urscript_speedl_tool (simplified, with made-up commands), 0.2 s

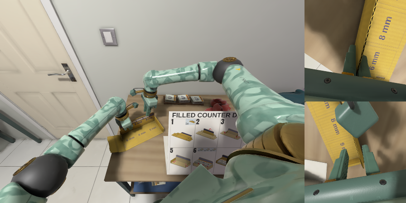R -32 440 403, -16 99 -7, -40 0 92, 28. L -132 524 355, 15 98 10, 47 2 -88, 1. Base. Head -33 42. Camera 562, 0 67 75, 100 0 0

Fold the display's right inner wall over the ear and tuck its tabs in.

right: speedl(in_tool([-0.009, 0.003, 0.163, -0.01, 0.00, -0.25]), a=5)
right: rq_move(191)
left: speedl(in_tool([0.000, 0.000, 0.000, 0.00, 0.00, 0.00]), a=5)
left: rq_move(255)
set_base([0.000, 0.000, 0.00])
set_head([0.00, 0.00])
